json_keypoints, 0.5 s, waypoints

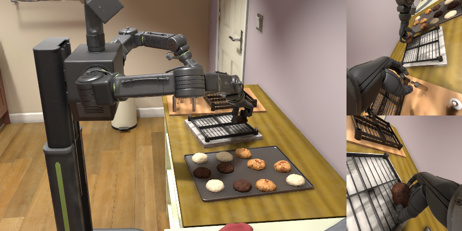R 596 40 922, 0 -1 -100, 74 68 -1, 32, tips 13 9 92, 13 71 93, 5 37 55, -8 34 50, -18 34 45. L 424 275 999, 0 0 -100, -83 55 -1, 26, tips 12 -20 104, 20 -58 105, 6 -58 105, -8 -34 55, -18 -33 50. Camera 319 -1362 1551, 0 92 -39, 100 -1 -1
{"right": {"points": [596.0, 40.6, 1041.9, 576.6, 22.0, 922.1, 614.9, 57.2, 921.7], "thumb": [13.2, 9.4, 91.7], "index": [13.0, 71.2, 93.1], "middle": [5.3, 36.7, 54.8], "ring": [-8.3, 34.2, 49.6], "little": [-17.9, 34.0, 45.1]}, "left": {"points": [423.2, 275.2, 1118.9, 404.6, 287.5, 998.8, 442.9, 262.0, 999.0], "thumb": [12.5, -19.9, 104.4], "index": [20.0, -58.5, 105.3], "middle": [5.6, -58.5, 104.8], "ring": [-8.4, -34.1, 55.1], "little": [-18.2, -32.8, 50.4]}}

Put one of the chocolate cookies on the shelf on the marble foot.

{"right": {"points": [564.1, 134.5, 1032.5, 552.3, 120.2, 912.5, 575.7, 148.8, 912.5], "thumb": [13.0, 13.2, 91.4], "index": [13.6, 65.4, 92.1], "middle": [5.3, 36.7, 55.4], "ring": [-8.4, 34.4, 49.3], "little": [-17.5, 34.0, 45.2]}, "left": {"points": [423.3, 275.2, 1118.6, 404.4, 287.8, 998.6, 442.9, 262.2, 998.7], "thumb": [12.1, -19.4, 104.4], "middle": [5.6, -59.1, 104.8], "ring": [-8.5, -34.0, 54.6], "little": [-18.1, -32.9, 49.7]}}
